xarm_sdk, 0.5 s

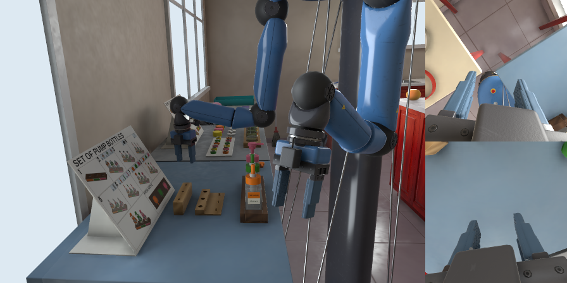R 347 -437 98, -7 -5 -100, 59 -81 0, 52. L 403 296 210, 23 6 -97, 25 -97 0, 59. Base. Camera 785 749 499, -41 -87 -26, -90 44 -5
right.set_servo_cartesian([346.8, -437.0, 97.7, 180.0, 5.0, 36.4])
right.set_gripper_position(473)
left.set_servo_cartesian([402.8, 296.0, 210.5, 179.8, -13.9, 14.5])
left.set_gripper_position(535)
base.move(0.0, 0.0, 0.0)

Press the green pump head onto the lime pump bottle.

right.set_servo_cartesian([387.8, -456.4, 88.3, 180.0, 5.0, 36.4])
left.set_servo_cartesian([403.1, 296.6, 210.2, 179.9, -13.8, 14.5])
base.move(-0.1, 0.0, 0.0)
